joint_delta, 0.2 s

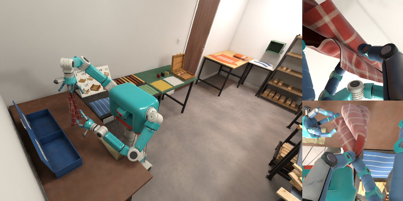R joints 135 58 -94 75 -50 109 4, 436 -214 440, -1 -1 -100, -72 -69 1, 0, tips 0 -4 122, 83 0 119, 0 8 122, -75 0 121. L joints 45 13 -46 104 49 -19 -93, 438 -151 224, 29 -95 13, 96 30 -1, 25, tips 0 19 123, 92 0 112, 0 -20 123, -95 0 109. Torso joints 381. Base. Camera 868 783 1116, -68 -47 -56, -65 75 15

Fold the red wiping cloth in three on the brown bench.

Rt500527476i502500499m500461463r500500500 L500500500500500500500491t500495500i504500496m500506500r498500499
